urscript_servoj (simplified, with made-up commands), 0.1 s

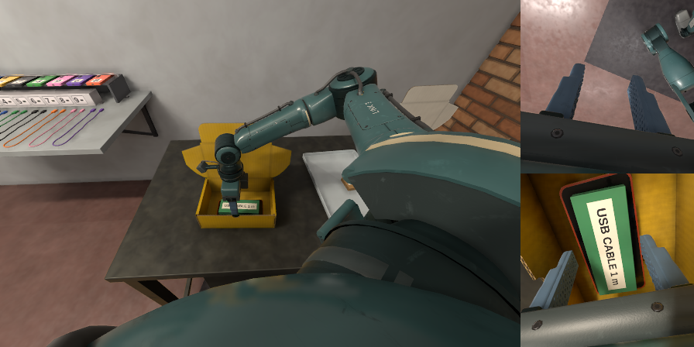R joints 90 54 -116 108 82 -66 8, 418 -256 54, 0 0 -100, 74 -68 0, 67. L joints 119 63 -96 116 110 -102 9, 375 269 329, 0 1 -100, -71 -70 -1, 46. Torso joints 350. Base. Head -43 45. Camera 90 -56 551, 52 -49 -70, -68 -73 0
right: servoj([1.5768, 0.9392, -2.0184, 1.8801, 1.4299, -1.1528, 0.1438])
right: rq_move(101)
left: servoj([2.0783, 1.0981, -1.6827, 2.0288, 1.9264, -1.7776, 0.1606])
left: rq_move(147)
set_torso([0.350])
set_base([0.000, 0.000, 0.0000])
set_head([-0.7527, 0.7789])

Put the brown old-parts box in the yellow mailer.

right: servoj([1.6696, 1.0449, -1.9784, 1.9969, 1.4805, -1.2613, 0.1253])
left: servoj([2.0786, 1.0968, -1.6825, 2.0291, 1.9268, -1.7777, 0.1620])
set_base([0.000, 0.000, -0.0001])
